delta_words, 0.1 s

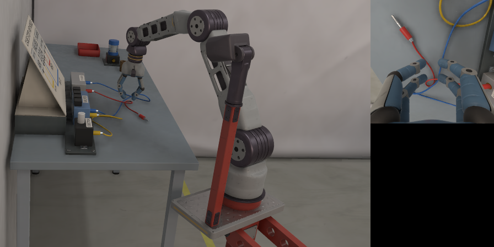R -145 674 1901, -7 100 4, -99 -6 -12, 22, tips 19 -19 146, 18 19 146, -18 19 146, -18 -19 146. Base. Camera 1596, 5 38 93, 99 -13 0

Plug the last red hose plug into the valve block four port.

R right 21 down 4 near 14 ccw 16 tipright 2 open 1t500500500i500500500m500500500r500500500 B500500500
